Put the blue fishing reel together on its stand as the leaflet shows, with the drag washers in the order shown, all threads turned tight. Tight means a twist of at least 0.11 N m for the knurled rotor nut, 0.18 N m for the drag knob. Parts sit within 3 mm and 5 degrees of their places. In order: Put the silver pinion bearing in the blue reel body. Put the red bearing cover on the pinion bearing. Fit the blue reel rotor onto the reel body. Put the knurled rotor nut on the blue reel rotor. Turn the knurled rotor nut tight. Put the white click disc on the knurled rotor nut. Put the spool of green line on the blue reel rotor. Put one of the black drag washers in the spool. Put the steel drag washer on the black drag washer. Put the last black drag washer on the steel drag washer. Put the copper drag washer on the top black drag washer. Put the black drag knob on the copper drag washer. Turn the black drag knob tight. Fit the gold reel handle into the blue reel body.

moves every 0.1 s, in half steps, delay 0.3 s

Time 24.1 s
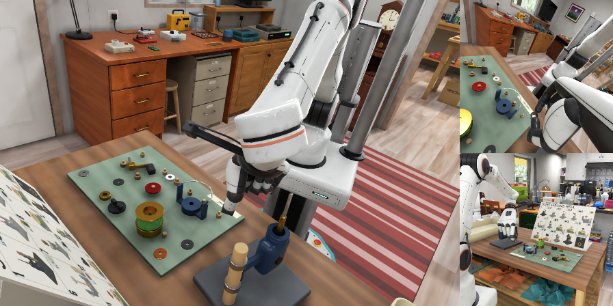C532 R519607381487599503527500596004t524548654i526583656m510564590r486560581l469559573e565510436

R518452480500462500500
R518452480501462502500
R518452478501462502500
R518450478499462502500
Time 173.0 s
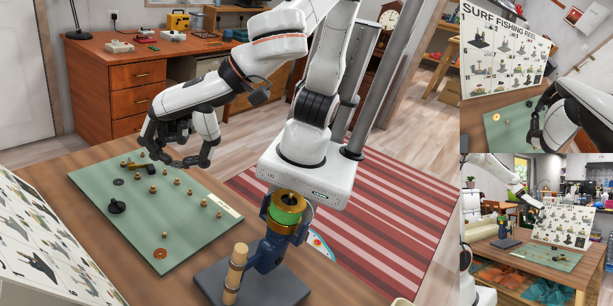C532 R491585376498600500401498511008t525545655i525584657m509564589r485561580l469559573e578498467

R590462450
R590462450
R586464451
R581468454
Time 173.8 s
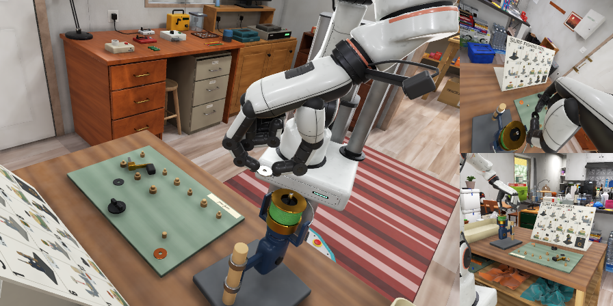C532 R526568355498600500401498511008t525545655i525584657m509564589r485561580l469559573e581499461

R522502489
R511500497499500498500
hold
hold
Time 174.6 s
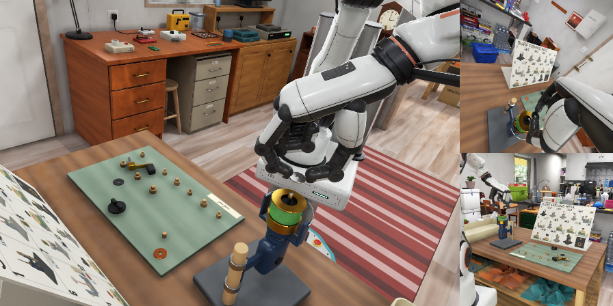C532 R536566349500600500401500511008t525545655i525584657m509564589r485561580l469559573e582500456

R504520501496500501500
R503518503
R503514503
R504510501
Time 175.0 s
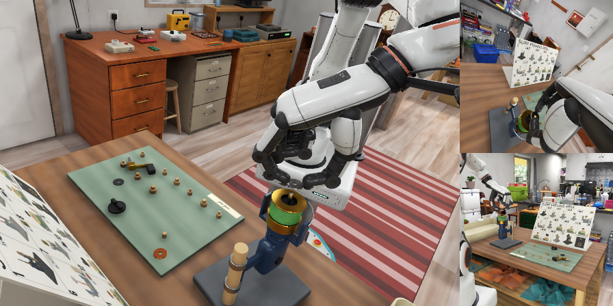C532 R535569349500600498401500510008t525545655i525584657m509564589r485561580l469559573e582499457

R504508501
R504508501
R504506501
R504506501
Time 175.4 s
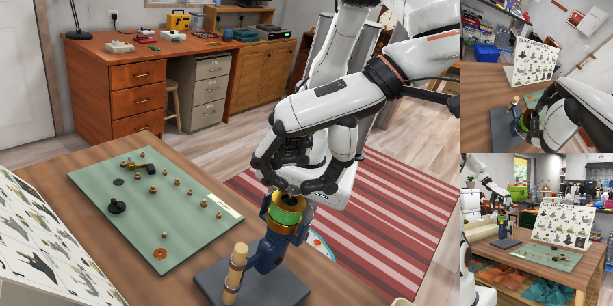C532 R535572349500600497401500510008t525545655i525584657m509564589r485561580l469559573e582499458

R504508501
R504510501
R504514501
R504516501
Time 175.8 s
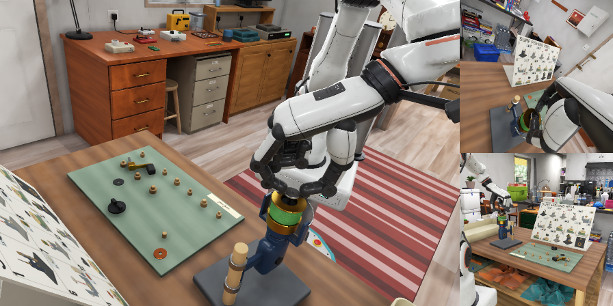C532 R535573349500600497401500511007t525545655i525584657m509564589r485561580l469559573e582499457

R504512501
R504508501
hold
hold
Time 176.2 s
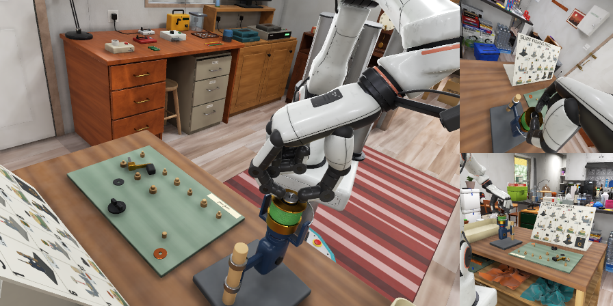C532 R535576349500600497401501510007t525545655i525584657m509564589r485561580l469559573e582499457

hold
Rt500503499i501497498
Rt499500500i500499500
Rt500499500i500501500
Rt500498500i499502500
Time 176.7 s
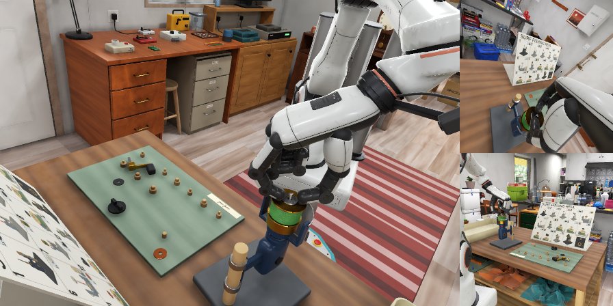C532 R535576349500600497401501511007t525545655i525584657m509564589r485561580l469559573e582499457

Rt501497500i500503500
Rt500495500i499507500m500498507r500499502l501497504
R503500503t500498500m500499508r500497509l500498504
Rm500499508r500498506l501498508
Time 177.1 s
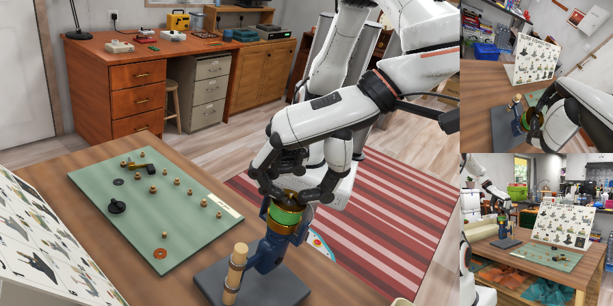C532 R535576349500600497401501510010t524544655i525586657m509564589r485561580l469559573e582499457

Rm499500509l501499505
Rm499500508r500500503
Rl500500502
Rm500500503r500500503l500500502
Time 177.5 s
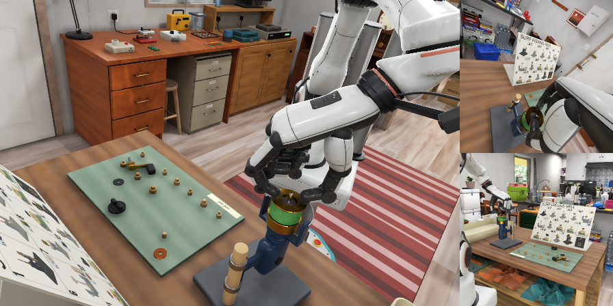C532 R535576349500600497401500510015t524541655i524592657m509562598r486558587l469557579e582499457

R504496501i500499499r500500503l500500502
R504486501r500500503l501500502
R504470501
R506454502r500499502l501499501
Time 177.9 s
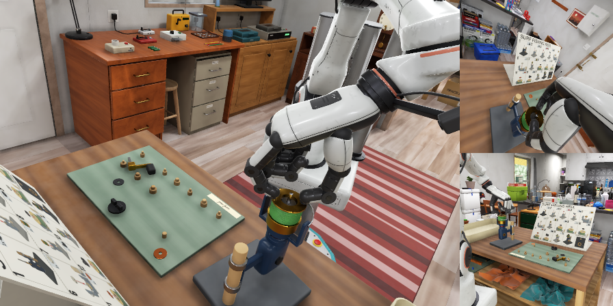C532 R535576349500600497401501510015t524541655i524593657m509562605r486558590l469556582e582499457

R490458512
R463482529
R439508548
R428526557
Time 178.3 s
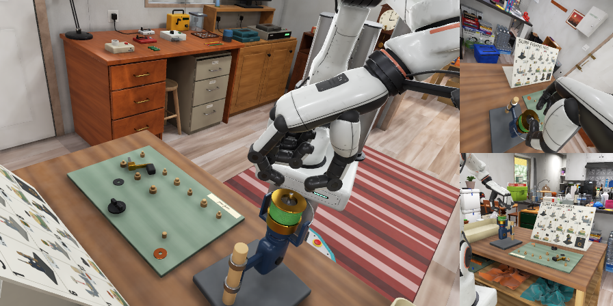C532 R535568349500600497401500510014t524541655i524592656m509561605r486557593l470556584e582499458

R423538560
R421542559501500502500
R421542561
R421540561
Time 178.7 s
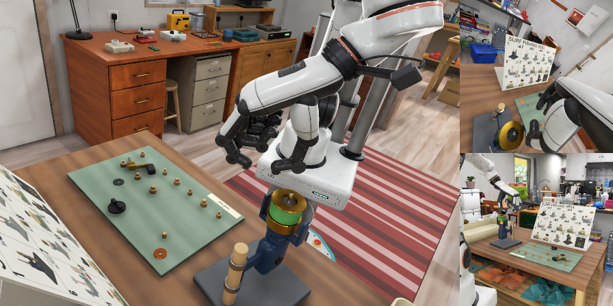C532 R521571359501600497401501510014t524541655i524592656m509562605r486557594l470555584e581498465

R421540561
R421542561
R423542560
R421540561
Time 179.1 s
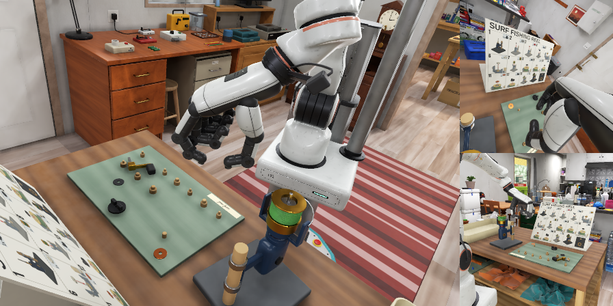C532 R503580372501600498400501510014t524541655i524592656m509562605r486557594l470555584e581497470

R421540561501500504500
R421542561
R421542561
R420542563503502503500
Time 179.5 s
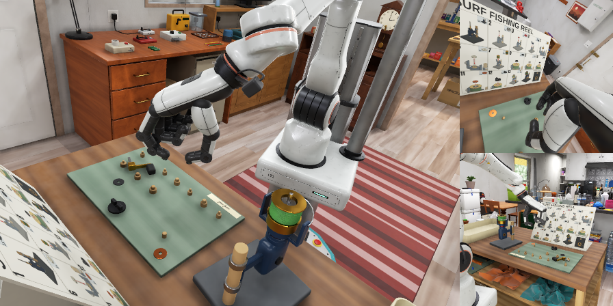C532 R486589385502600498400502510014t524541655i524592656m509562605r486557594l470555584e580497472

R421540561
R421542559
R429542553
R444546545
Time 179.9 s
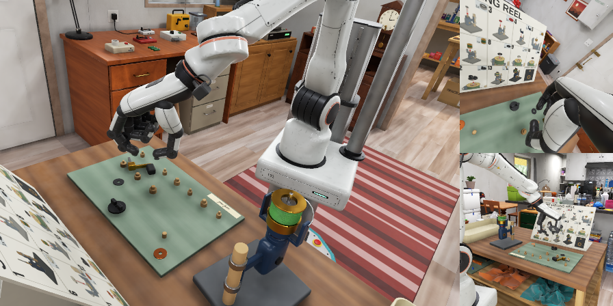C532 R468598398502600499400502509014t524541655i524592656m509562605r486557594l470555584e576498470

R462546533501500504500
R480542519
R493530509
R501516502
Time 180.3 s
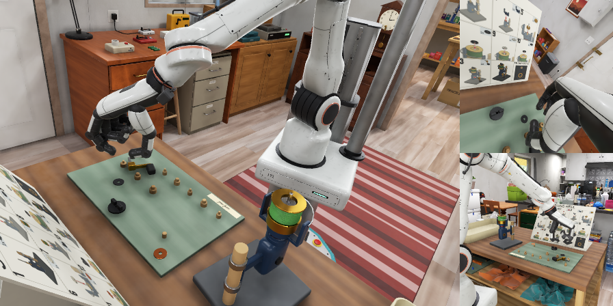C532 R454607408502600500400502510014t524541655i524592656m509562605r486557594l470555584e568499466

hold
hold
hold
hold
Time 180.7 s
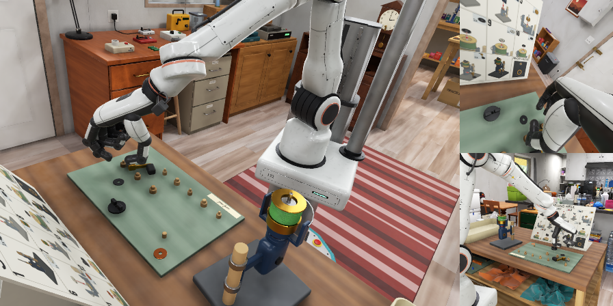C532 R452612410501600500400501509014t524541655i524592656m509562605r486557594l470555584e565500465

R502512499
R502524494
R502538492
R505542491
R504544493499502502500
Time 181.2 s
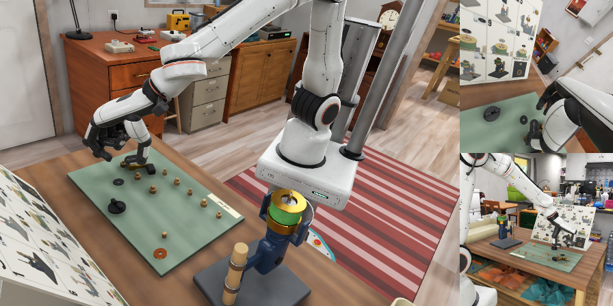C532 R452613410500600500400500509014t524541655i524592656m509562605r486557594l470555584e565500465

R503538497
R502528501
R503518503
hold
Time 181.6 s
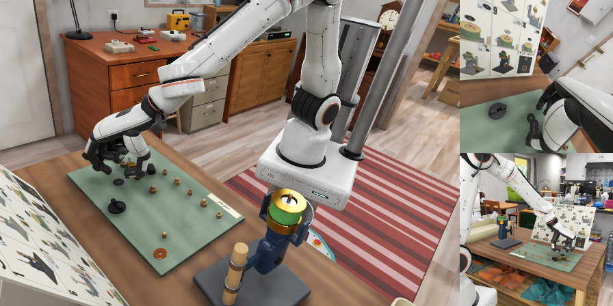C532 R452622408500600500401500510014t524541655i524592656m509562605r486557594l470555584e560502461

R504502501
hold
hold
Rt500505500i501495501
